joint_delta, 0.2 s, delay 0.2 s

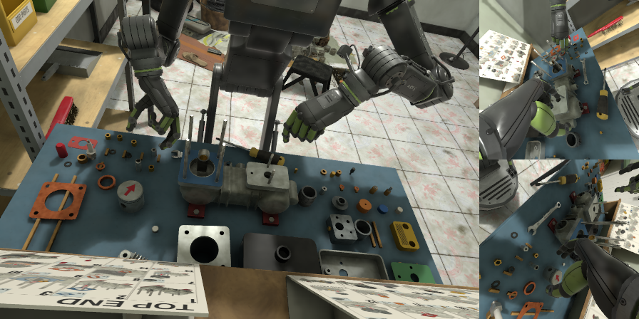R joints -5 15 12 132 35 -99 -87, 370 -280 120, 46 -36 -81, 17 93 -32, 70, tips 15 4 124, 23 89 125, 6 89 126, -10 40 66, -21 39 60. L joints 40 40 -46 124 67 -77 -8, 370 73 183, 0 0 -100, -31 95 0, 39, tips 15 -10 124, 15 -84 125, 7 -43 74, -10 -40 66, -21 -39 60. Torso joints 459. Base. Camera 892 -154 662, -66 13 -74, -1 98 18

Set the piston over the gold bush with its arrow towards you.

R646501536296555474662501t500501500i500500500r500500500l499500499 L500500500500500499500500t500501501i500500500m500500499r500500499l500500500 T499 B500500500
